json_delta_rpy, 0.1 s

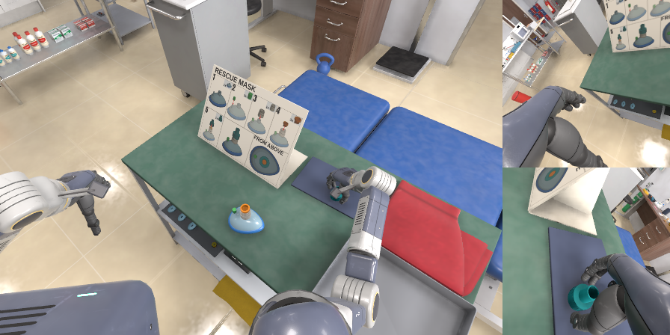R 541 -497 31, 0 0 -100, 99 16 0, 52, tips 15 13 124, 23 80 126, 7 80 125, -10 40 66, -22 39 59. L 431 144 331, 0 0 -100, -100 0 0, 96, tips 15 12 123, 21 -106 124, 4 -106 125, -13 -107 122, -28 -104 102. Base. Camera 42 -163 888, 61 -6 -79, -16 -99 -5

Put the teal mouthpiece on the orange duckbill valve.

{"right": {"grip": 0.48, "thumb": {"thumb_x": -0.1, "thumb_y": 4.9, "thumb_z": 0.0}, "index": {"index_x": -0.9, "index_y": -5.0, "index_z": -0.9}, "middle": {"middle_x": 0.0, "middle_y": -4.1, "middle_z": 0.0}}}
